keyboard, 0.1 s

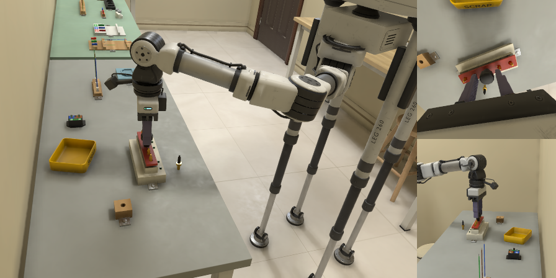R -102 497 762, 0 100 0, -17 0 99, 39. Camera 590, 6 54 84, 99 -11 0

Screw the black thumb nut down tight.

> q12
